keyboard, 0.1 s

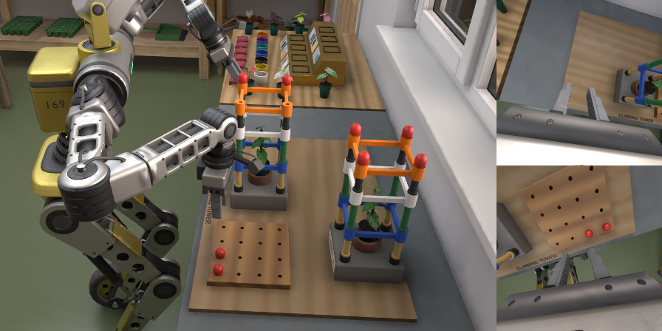R -46 703 878, 0 100 1, -17 1 -99, 36. L -8 617 1376, 53 85 -2, -4 0 -100, 30. Base. Camera 854, 1 56 83, 100 -3 0

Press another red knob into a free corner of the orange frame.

R> d1 f20 s8
